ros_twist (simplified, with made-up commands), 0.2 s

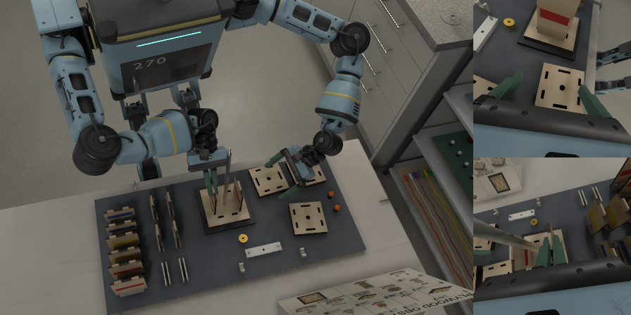R 447 15 145, 68 -8 -73, -11 -99 1, 6. L 442 233 64, -3 -70 -71, -100 4 0, 110. Base. Camera 984 -207 1250, -47 25 -84, 38 92 7

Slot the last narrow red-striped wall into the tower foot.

right_twist: {linear: {x: 0.002, y: -0.001, z: -0.002}, angular: {x: 0.02, y: 0.02, z: 0.00}}
right_gripper: {position: 0.000}
left_twist: {linear: {x: 0.000, y: 0.000, z: 0.000}, angular: {x: 0.00, y: 0.00, z: 0.00}}
left_gripper: {position: 0.110}
cmd_vel: {linear: {x: 0.000, y: 0.000}, angular: {z: 0.00}}
